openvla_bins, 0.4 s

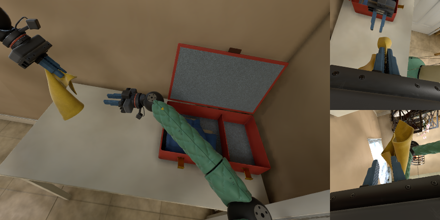R -253 -49 670, -99 -7 16, -15 75 -65, 28. L -374 -133 536, 57 59 57, -12 75 -65, 5. Base. Camera 799, 12 -64 -76

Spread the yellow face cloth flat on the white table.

90 117 113 126 135 141 64 128 128 128 128 128 128 7 128 128 128
